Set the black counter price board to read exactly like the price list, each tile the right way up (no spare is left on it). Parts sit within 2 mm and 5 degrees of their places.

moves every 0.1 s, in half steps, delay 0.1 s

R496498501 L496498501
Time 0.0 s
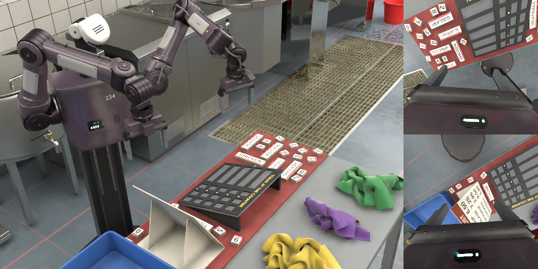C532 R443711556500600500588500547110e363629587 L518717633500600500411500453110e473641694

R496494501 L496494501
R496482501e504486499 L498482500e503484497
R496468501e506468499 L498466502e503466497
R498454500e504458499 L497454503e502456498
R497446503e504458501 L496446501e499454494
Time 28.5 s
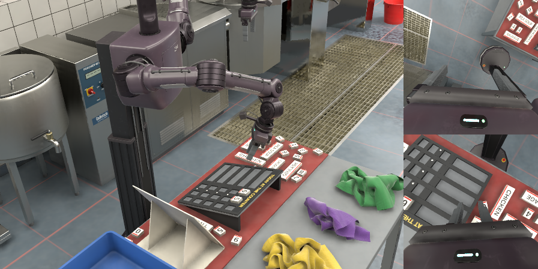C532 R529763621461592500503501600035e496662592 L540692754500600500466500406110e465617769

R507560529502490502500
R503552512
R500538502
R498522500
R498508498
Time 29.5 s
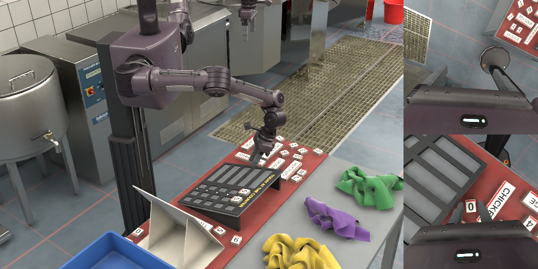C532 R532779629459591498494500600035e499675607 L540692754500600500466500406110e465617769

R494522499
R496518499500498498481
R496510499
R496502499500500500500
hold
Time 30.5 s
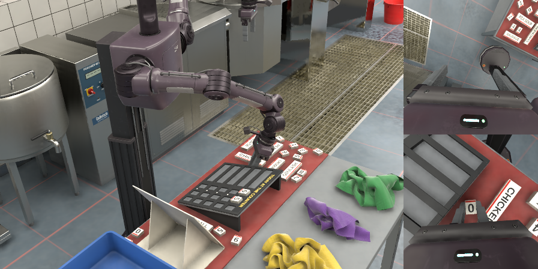C532 R531784629459591497493500600025e499679608 L540692754500600500466500406110e465617769

R498452498500502500500
R497430495500504498500
R495416477495512495500e494432454
R492410457492520492500e482422440
R483422434491528490500e470428423
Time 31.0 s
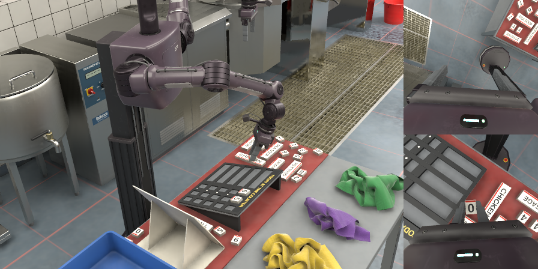C532 R531764624463593497502504600025e497663596 L540692754500600500466500406110e465616769

R473444416489534488500e456444407
R464460406491534486500e447462401
R459474401491532488500e439474405
R456484399491530488500e435486412
R454490398493528489500e427494416
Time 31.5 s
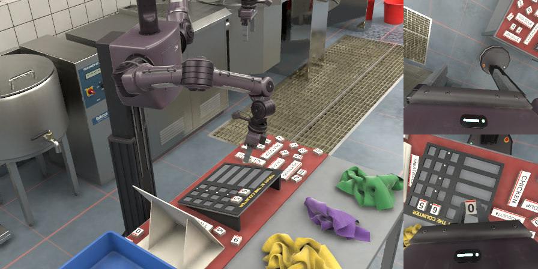C532 R524755601474597499531510595025e485653574 L540691753500600500466500406110e465616769

R452494396493526489500e420502420
R449500395494526491500e418504430
R445504396496524491500e417504441
R448508397496522491500e417506449
R452512406496520493500
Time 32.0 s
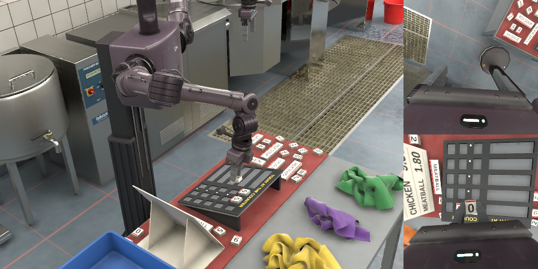C532 R510755569485599500556509582025e457653549 L540692754500600500466500406110e465616769

R459516419499516494500
R473524443499510496500
R485530462498506498500
R496526481e499522494
R501518494e501520496
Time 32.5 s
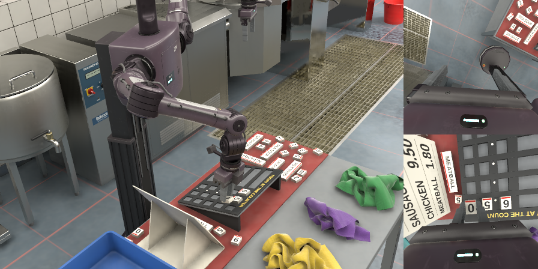C532 R504761555487599500564508577025e448657544 L540691753500600500466500406110e465616769

R500508500e502514498
R498502500e500508498
Re500506498
hold
hold
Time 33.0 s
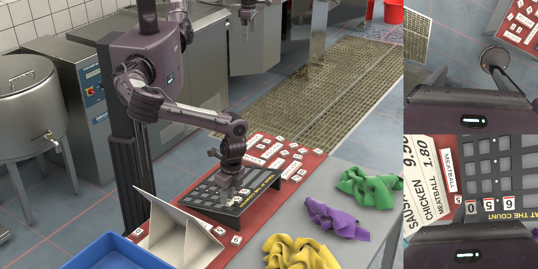C532 R504763554488599500564508577025e448661543 L540691754500600500466500406110e465616769

hold
hold
hold
R501500504
hold
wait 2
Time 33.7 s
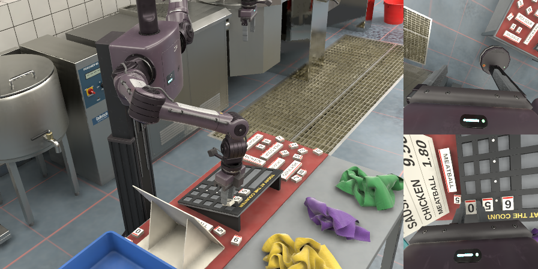C532 R504763555487599499563508577025e448661543 L540691754500600500466500406110e465616769

R500508498
R502514498500500498500
R502514498
R502512498
R498508502504500499500
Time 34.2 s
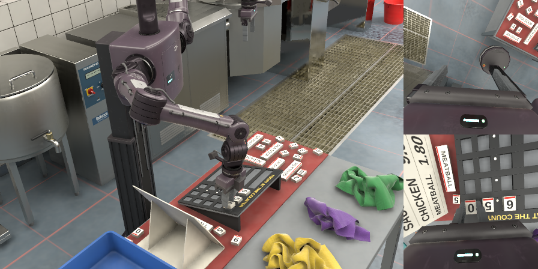C532 R505766554488599499564508577025e449662543 L540691754500600500466500406110e465616769

R497504507506498499500
R500504502512496499500
R500506498518496500500e500520498
R500504498514498499500
R500502500504500499500
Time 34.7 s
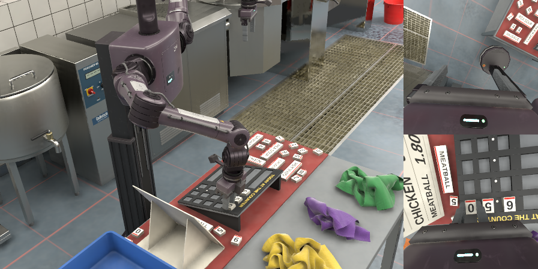C532 R505768554488599510562500579025e448664543 L540691753500600500466500406110e465616769

hold
hold
R498500500
hold
hold
hold
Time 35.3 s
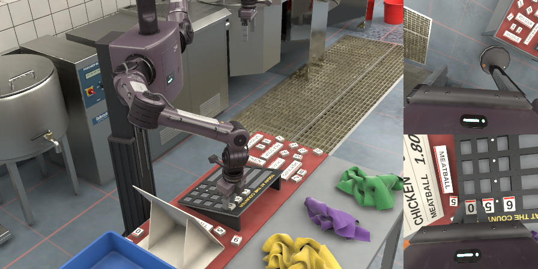C532 R505768554488599510562500579025e448665543 L540691754500600500466500406110e466616769

R498498500
hold
hold
hold
R498498500500500500510
R498500500500500500505
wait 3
R497492503
R495482503500500500516
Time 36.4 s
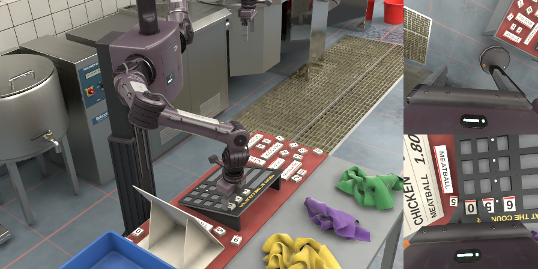C532 R506768554488599510562500579029e448665543 L540691754500600500466500406110e465616769

R485474507500492498500
R469472515501480496500
R453478519501464494500
R439488520500448490500
R431496520499438488500
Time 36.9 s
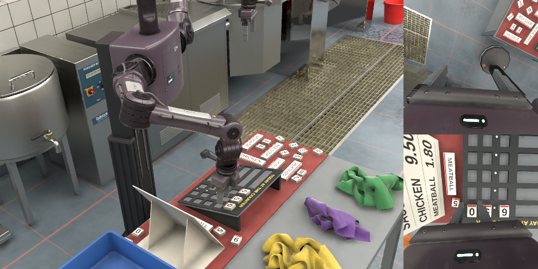C532 R499762557490599508549498587039e440663541 L540692754500600500466500406110e465616769

R429500520500432490500
R430502518498430490500e430512500
R434504517496428491500e424522501
R436506517496426491500e424534507
R436508515494426493500e422534510
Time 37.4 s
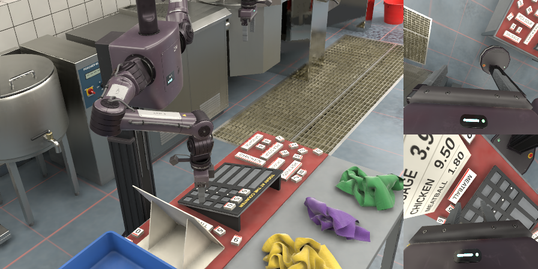C532 R481762562497600502486497599045e418668539 L540691753500600500466500406110e466616769

R439508512492426494500
R441510509492426494500
R442510507491424496500e424518528
R444512505489424496500e428504533
R448514504489424496500
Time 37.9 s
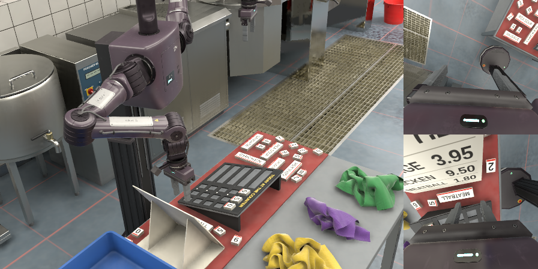C532 R464765565504600496424506565045e395676545 L540691753500600500466500406110e466616769

R449514501487422497500
R452512499485422497500e423502557
R452516499484422500500e428496562
R456518498482422502500e436492562
R460520495482422502500e445484566
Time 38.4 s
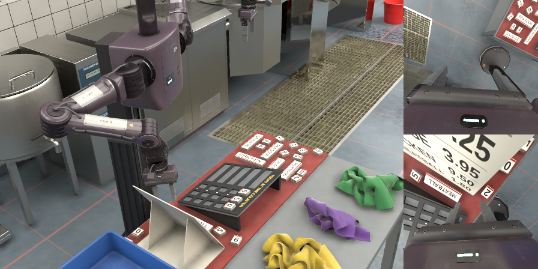C532 R451769564512599489401512496045e373676559 L540691753500600500466500406110e466617769

R465522490482426502500e450480561
R469522489482432504500e464482549
R475524489484444504500
R484526491488458503500
R490526494492474502500
